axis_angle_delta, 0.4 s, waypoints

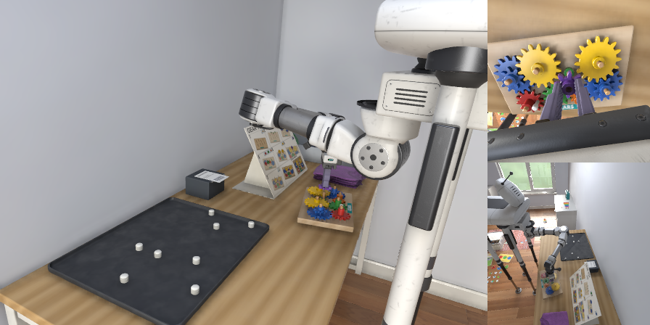R 500 -368 100, 0 0 -100, 47 -88 0, 21. Base. Camera 59 761 553, 56 -77 -32, -80 -60 5

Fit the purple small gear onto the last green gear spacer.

position: 0.1 0.0 -0.7; rotation: -0.73 -0.14 0.67 0.8; gripper: 0.0
base: 0.0 0.0 0.0
